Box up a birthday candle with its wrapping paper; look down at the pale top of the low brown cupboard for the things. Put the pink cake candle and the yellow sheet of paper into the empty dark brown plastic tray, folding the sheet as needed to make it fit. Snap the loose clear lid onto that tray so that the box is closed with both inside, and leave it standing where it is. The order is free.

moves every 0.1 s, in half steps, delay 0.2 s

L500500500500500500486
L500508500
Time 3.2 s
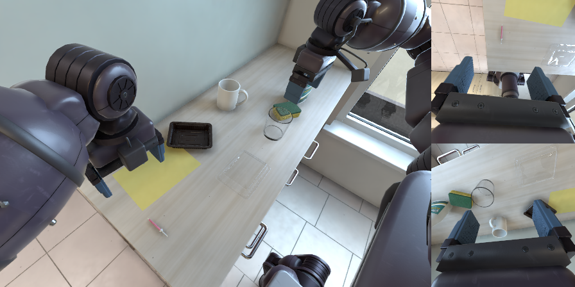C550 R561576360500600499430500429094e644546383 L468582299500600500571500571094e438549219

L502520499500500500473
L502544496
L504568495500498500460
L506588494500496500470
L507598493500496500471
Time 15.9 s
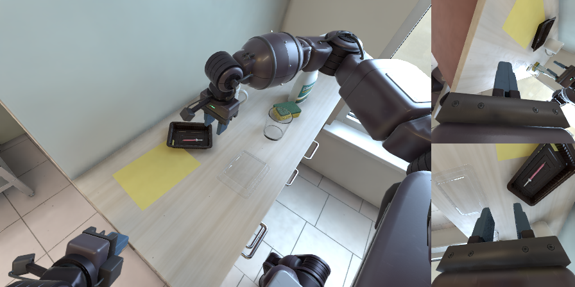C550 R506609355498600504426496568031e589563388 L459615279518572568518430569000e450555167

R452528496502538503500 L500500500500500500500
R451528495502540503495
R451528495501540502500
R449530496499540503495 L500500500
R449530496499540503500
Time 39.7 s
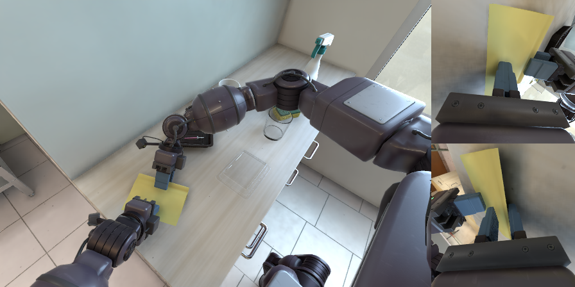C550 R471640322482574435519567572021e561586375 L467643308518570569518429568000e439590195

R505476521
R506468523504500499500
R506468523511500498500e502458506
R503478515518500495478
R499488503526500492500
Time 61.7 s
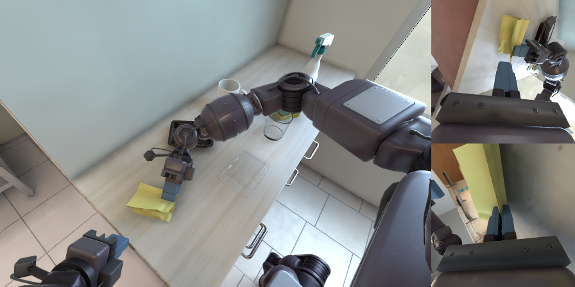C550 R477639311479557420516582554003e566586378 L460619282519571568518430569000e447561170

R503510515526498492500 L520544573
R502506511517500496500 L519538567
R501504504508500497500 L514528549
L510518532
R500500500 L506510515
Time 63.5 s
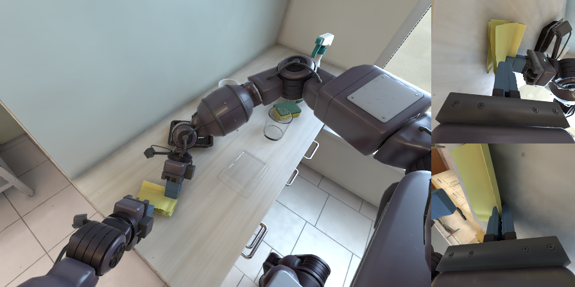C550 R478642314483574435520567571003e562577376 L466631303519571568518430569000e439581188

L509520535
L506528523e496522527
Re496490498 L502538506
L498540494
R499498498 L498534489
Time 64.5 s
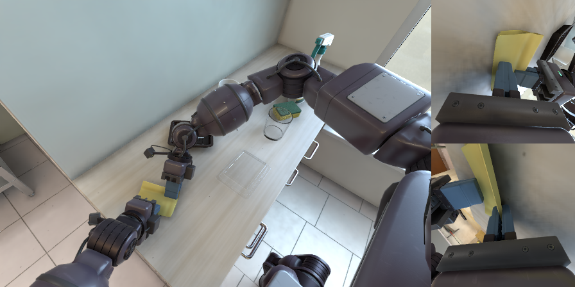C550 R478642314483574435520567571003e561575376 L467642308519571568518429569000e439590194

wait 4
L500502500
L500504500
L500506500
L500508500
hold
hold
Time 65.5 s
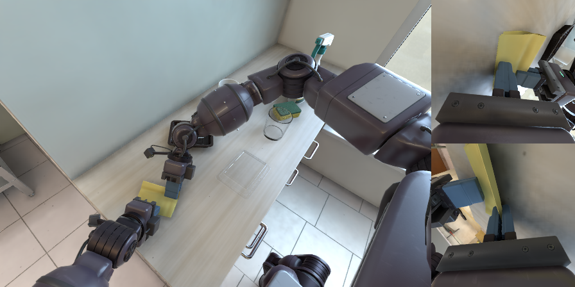C550 R478642314483574435520567571003e561575376 L467643307518571568518429568000e439590194

hold
R498496497500500500519
R498494494 L500506500
R498494494
L500504500
R499504503502500499500
R499502503
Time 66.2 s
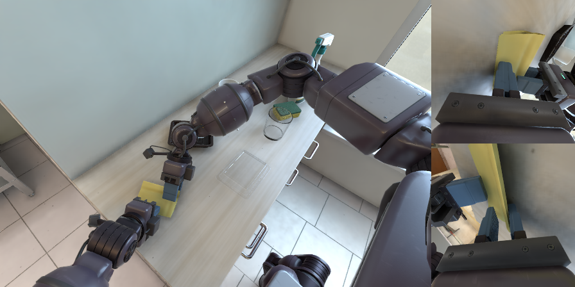C550 R478641313483574435520567571021e561575376 L467643307518571568518429568000e439590194

R500496507
R502490513
R505476521
R505468525504500499500
R504470524511500498500
R504478517518500495478
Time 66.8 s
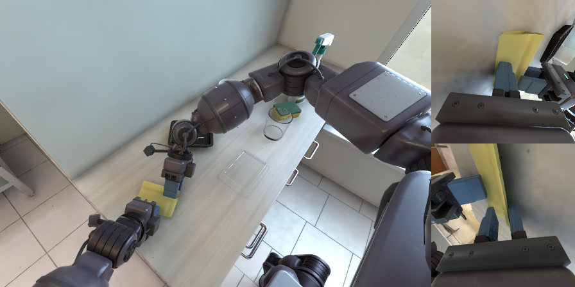C550 R479639315483574435520567572022e562573377 L467643307519571568518429568000e439590194

R502488506526500492500 L500506500
R498494501532500490500
R498498497537500490500
R496498498538500489500
R499496498537498490500
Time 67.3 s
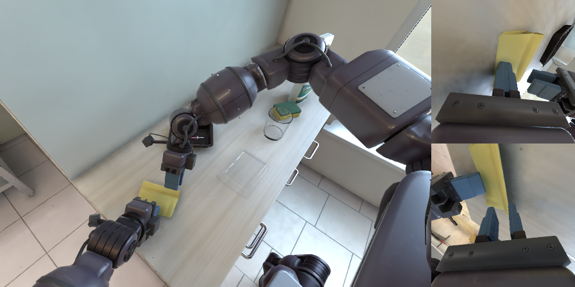C550 R479634319487585450523552582013e560561375 L467643307518571568518429568000e439590194

R499496498537498490500
R499496498537500490500
R497496499537500490500
R497504499533500492500
R498514501527500494500
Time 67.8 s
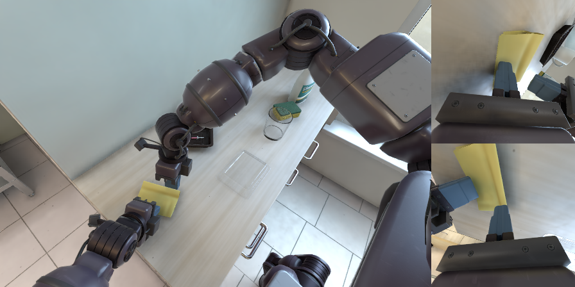C550 R479633318496598480526521594000e549546363 L467643307518571568518429568000e439590194

R500530500517500496500
R500542500508500497500
R502546503
R501540504
R501528504
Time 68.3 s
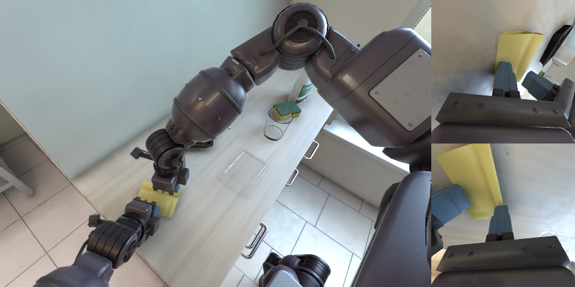C550 R479639318501600500526500596000e541544353 L467643307518571568518429568000e439591194

R502518503
R501508502
R500504500
R500490500
R494478502
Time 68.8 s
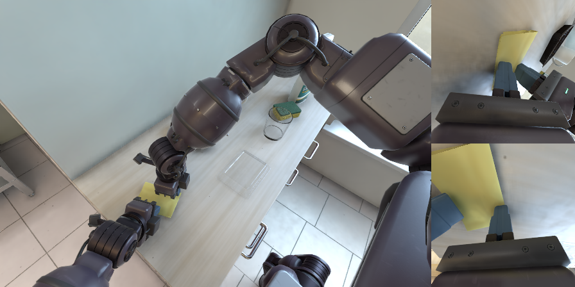C550 R479644319500600500526500596000e541547353 L467643308518571568518429568000e439591194

R468480510
R437492518
R421500522
R424502523
R451512514
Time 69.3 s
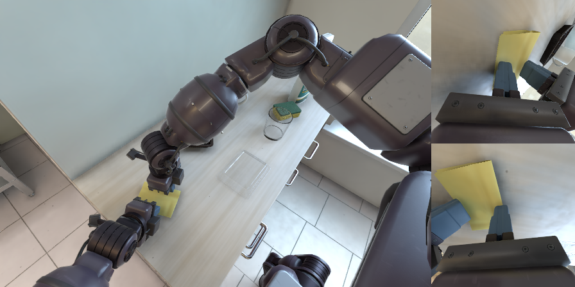C550 R473641321501600500526500596000e540548352 L467643307518571568518429568000e439591194

R480522506
R498522501
R501514502
R500510500
hold
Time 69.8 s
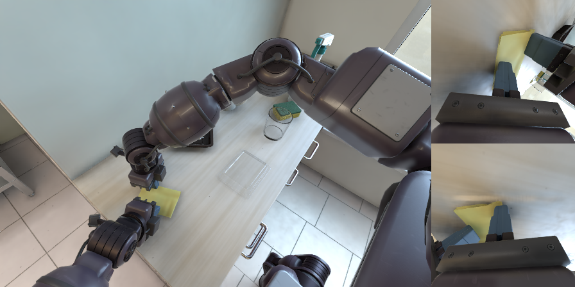C550 R463643323501600499526500597000e535556349 L467643308518571568518429568000e439591194

R500508500
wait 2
R500498500502500499510
R502486499502500499516e501482497
R505472497e504472499
R509462496500500500529e511466505
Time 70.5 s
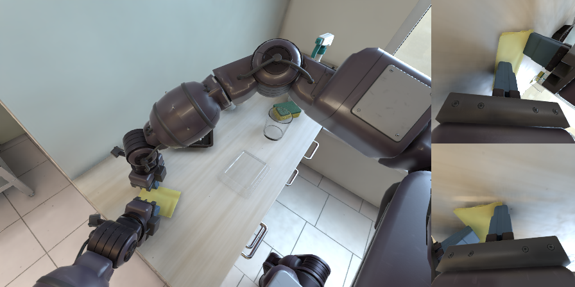C550 R463643323501600500526500597000e535556349 L467643308518570568518429568000e439591194

R517468493e514468507
R524480489498500501523e513472508
R525490488
R527498489
R520510491
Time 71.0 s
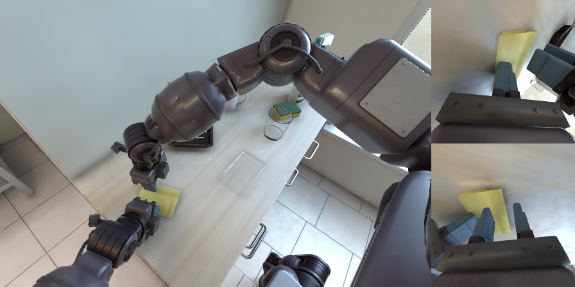C550 R466637322501600500526500597036e537549350 L467643308518571568518429568000e439591194

R513522494
R506534498
R502538499
R500532500
R500522500
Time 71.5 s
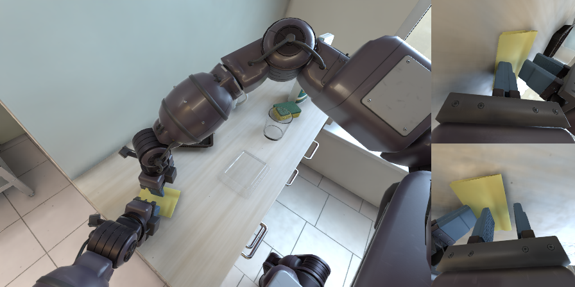C550 R471640320500600500526500597036e538548351 L467643308518571568518429568000e439591194

hold
hold
hold
R500504500502500499482 L500508500
hold
hold
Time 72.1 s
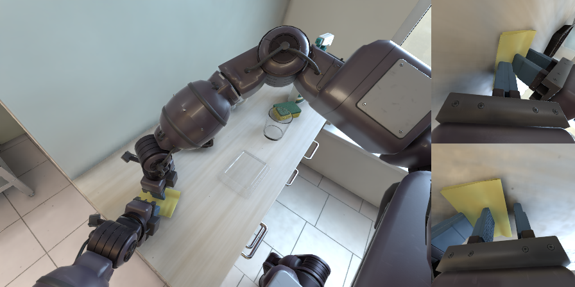C550 R471644320500600500526500597036e538551351 L467643308518571568518429568000e439591194

L500506500
hold
R500506500500500500497
hold
R498500501
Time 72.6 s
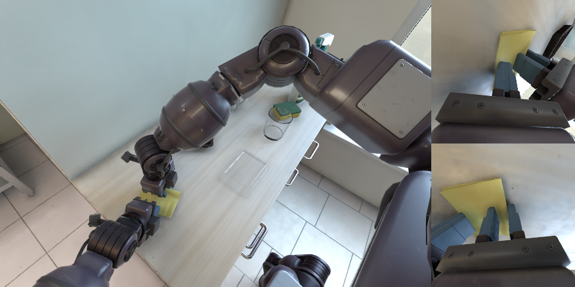C550 R471644320501600500526500597019e537551350 L467643308518571568518429568000e439591194

hold
hold
hold
R499502498
hold
R500506500
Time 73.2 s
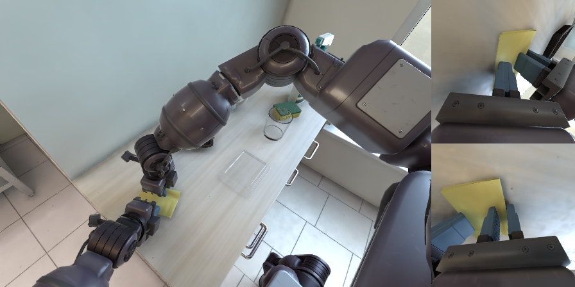C550 R471644320501600500526500597016e538551351 L467643308518571568518429568000e439591194

R500510500500500500492
R500510500500500500492
R500508500500500500492
hold
L500508500
R498510501500500500495
R499508503500500500495 L499506498
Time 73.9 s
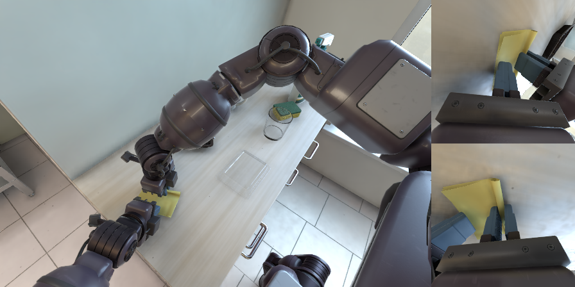C550 R471644320500600500526500597009e538551351 L467643308518571568518429568000e439591194

R501508502500500500495
hold
hold
R499508503501502497500
hold
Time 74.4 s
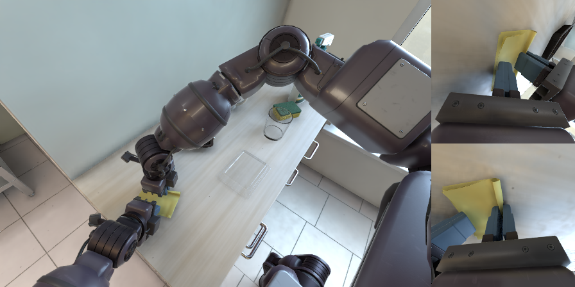C550 R471644320500600500526500597005e538551351 L467643308519570569518429568000e439591194

hold
L496498491
L495488482
L490468468
R500506500 L485452457
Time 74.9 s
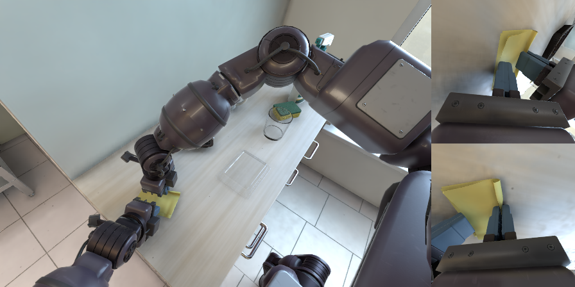C550 R471644320501600500526500597003e537551351 L467642307519571568518429568000e439590194

R500496500 L484442444
R500482500 L481438433
R500454500 L478436425
R501434502 L478436425
R502428513500498500500 L479442430
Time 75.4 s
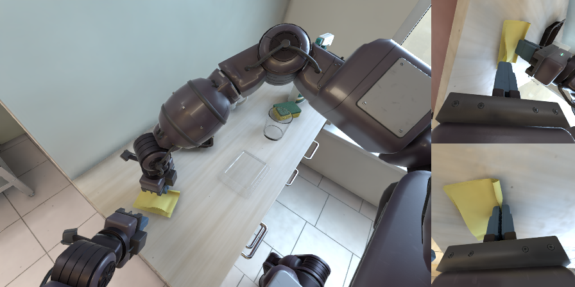C550 R471641320501600500526500596002e538550351 L463629293518571568518430569000e441576181

R506438530500496500500 L481450436
R511456555500492500500 L485464452
R519472579500490500500 L491476470
R522486596500486500500 L495490486
R523494605500486500500
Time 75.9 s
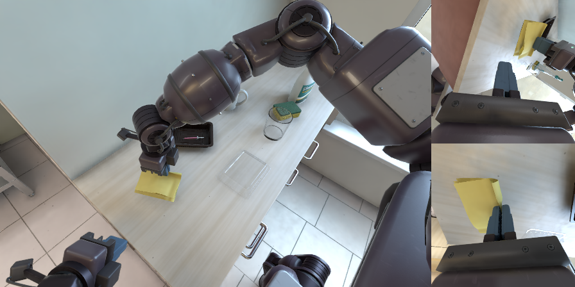C550 R472626328500600500523499597002e544541355 L459616277519571568518429568000e451555165

R523494605500484500500
R524492607500484500500e544506540
R526494606500486500500e542506537
R525494604500486500500
R524498600502486499500
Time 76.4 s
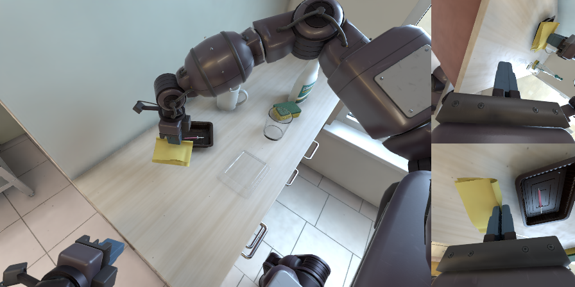C550 R478623354500600500509500600002e556542367 L458615276519571568518429569000e453553164

R519494593502486499500
R515494569500490500500
R510496544500494500500
R505502521
hold
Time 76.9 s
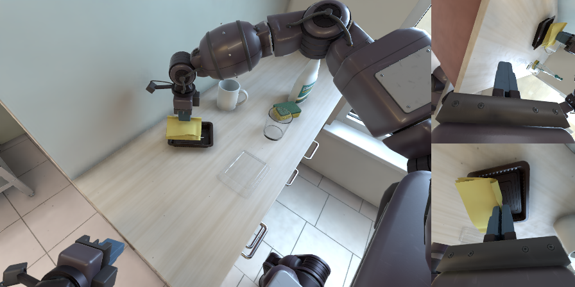C550 R483621376500600500499500600002e565545375 L458615276519571568518429569000e453553164

hold
hold
R504508502
R509516506
R517530510
R521540513
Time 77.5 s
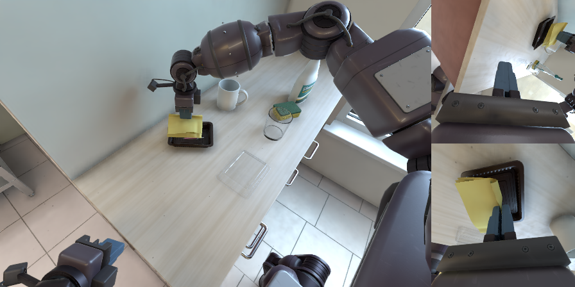C550 R484622378500600500498500600002e566545375 L458615276519571568518429569000e452553164

R519548511
R512548511
R507546507
R503544505
R501538504e491518497
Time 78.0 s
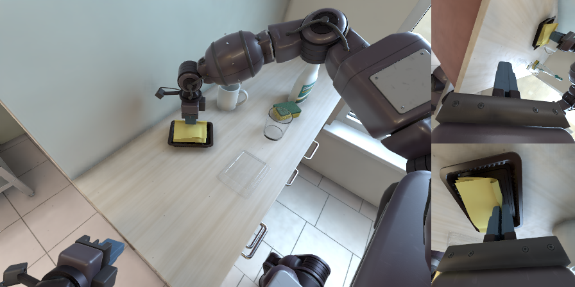C550 R488631381500600500498500600002e568550378 L458615276519571568518430569000e452553164

R499532503
R500520500
R502514499
R500508500
hold
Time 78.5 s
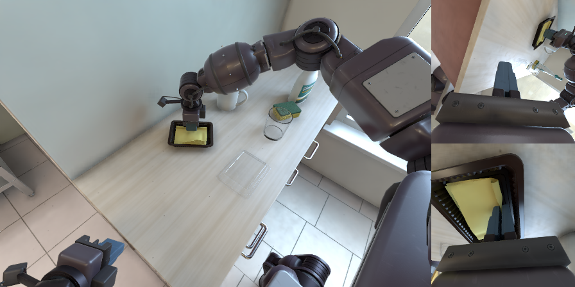C550 R488640382500600500498500600002e566555378 L458615276519571568518430569000e452553164

hold
hold
L500500500
hold
R499500503
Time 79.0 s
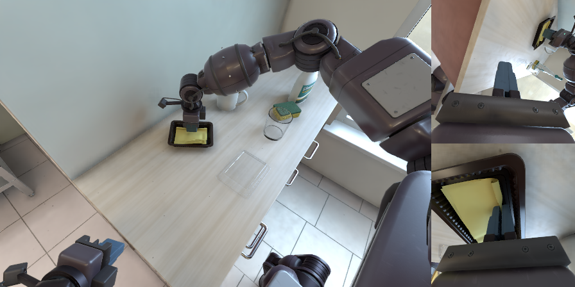C550 R488641382500600500498500600002e566555378 L458615276519571568518430569000e452553164

hold
hold
hold
R501500494500500500512
R502500492
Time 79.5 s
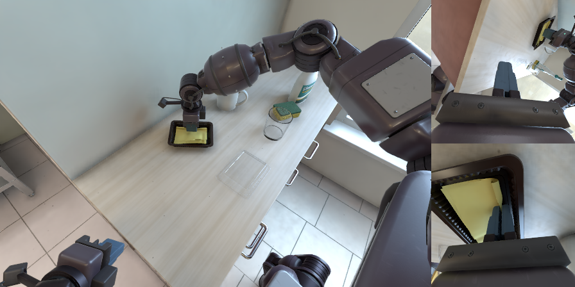C550 R488641382500600500498500600002e566555378 L458615276519571568518430569000e452553164

hold
R501500497
R501494497
R501484497
R500472493
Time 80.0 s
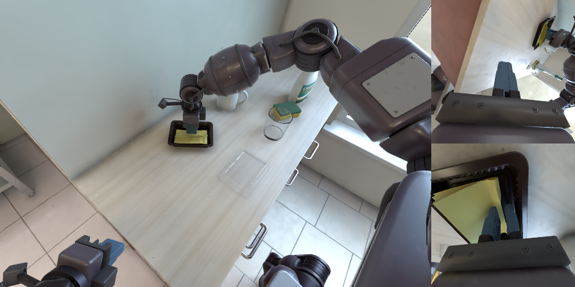C550 R488641381500600500498500600014e566555378 L458615276519571568518430569000e452553164

R502468482
R503474464
R504486452
R503506454
R502520467
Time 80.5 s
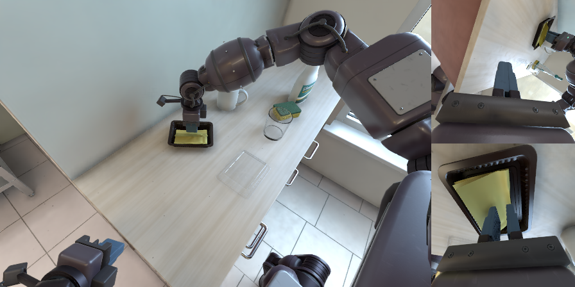C550 R489635374500600500498500600014e567549377 L458615276519571568518429569000e452553164

R503532483
R502532496
R501522504
hold
R496486505
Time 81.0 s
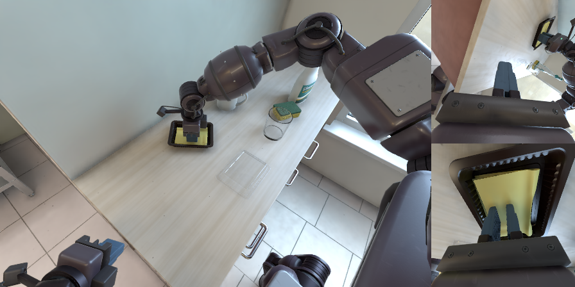C550 R489640370500600500498500600014e565551377 L458615276519571568518430569000e452553164

R492464506
R488440508e504466495
R488430508
R488440508
R492460506
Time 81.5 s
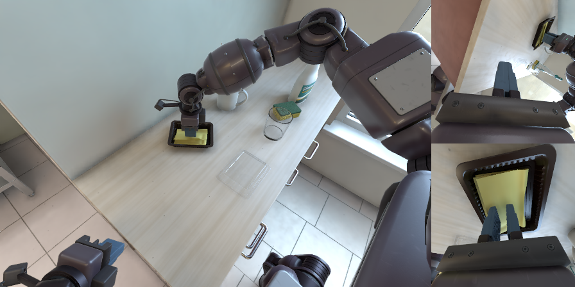C550 R488633371500600500498500600014e566549376 L458615276519571568518430569000e452553164

R497482502
hold
hold
hold
hold
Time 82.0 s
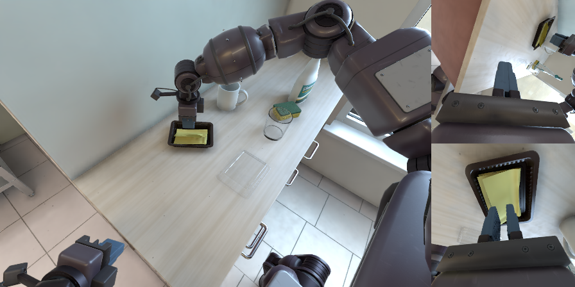C550 R486625372500600500498500600014e567545376 L458615276519571568518430569000e452553164

hold
R512500497500504500486 L510500508498502504500
R527498494500510500500 L526502516493504507500
R553494489498516501500 L548502532485510513500
R575490483498522501500 L566504545478512517500
